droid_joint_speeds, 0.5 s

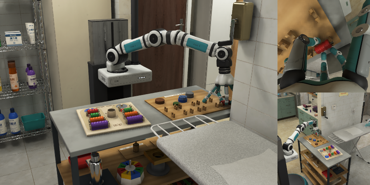R joints -28 59 43 -5 69 28, 752 343 32, 19 0 -98, 98 2 19, 41, tips 0 -29 146, 113 -37 129, 17 23 147, -17 23 146, -113 -37 129. Torso joints 529. Base. Camera 1829 -682 598, -85 40 -34, 43 90 0

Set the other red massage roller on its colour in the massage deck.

[0.00, 0.00, 0.01, 0.00, -0.01, 0.00, 0.79, 0.000, 0.012, 0.001, 0.003, -0.002, -0.003, -0.004, -0.006, 0.000, 0.005, -0.006, 0.000, -0.004, -0.002, -0.007, 0.000, 0.000, 0.000, 0.000]
